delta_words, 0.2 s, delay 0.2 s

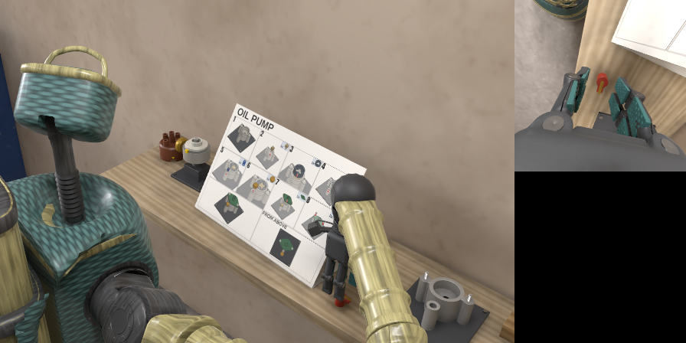R 212 908 957, 1 100 0, 64 0 77, 46. Camera 975, 2 55 84, 100 -3 0

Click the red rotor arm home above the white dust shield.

R right 6 down 34 away 3 tipaway 1 ccw 2 close 40
